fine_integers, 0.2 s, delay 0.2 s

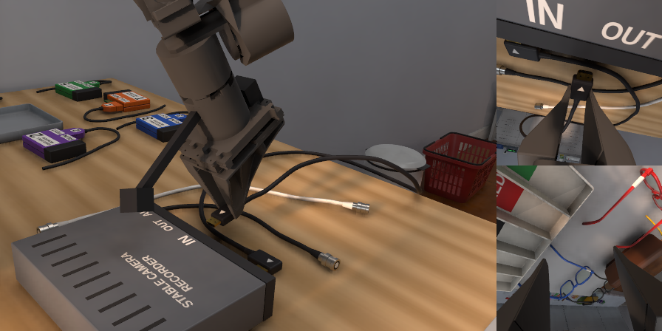R 347 -310 127, 39 7 -92, 47 84 26, 75. L 342 202 41, 51 3 -86, -12 99 -4, 19. Camera 34 -193 304, 59 70 -39, 78 -63 6
34666,-30998,12744,7582,26567,2466,7500,34164,20178,4058,-1750,26050,-116,1939

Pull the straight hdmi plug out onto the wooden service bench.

34667,-30999,12746,7582,26566,2465,7500,33588,20266,3836,-1699,26323,-78,937
